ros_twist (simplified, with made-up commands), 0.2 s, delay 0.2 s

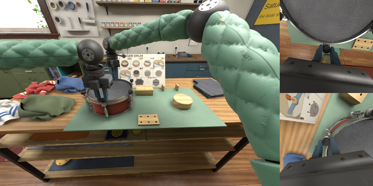R 813 205 153, -1 0 -100, -74 -67 0, 24. L 515 190 153, -1 0 -100, -5 -100 0, 24. Base. Head 1 32. Camera 151 6 422, 84 1 -54, 2 -100 0

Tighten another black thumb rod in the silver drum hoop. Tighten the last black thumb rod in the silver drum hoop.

right_twist: {linear: {x: 0.000, y: 0.000, z: 0.000}, angular: {x: -0.01, y: 0.00, z: -0.09}}
right_gripper: {position: 0.000}
left_twist: {linear: {x: 0.000, y: 0.000, z: 0.000}, angular: {x: 0.00, y: 0.00, z: -0.11}}
left_gripper: {position: 0.000}
cmd_vel: {linear: {x: 0.000, y: 0.000}, angular: {z: 0.00}}
head: {pan: 0.00, tilt: 0.00}
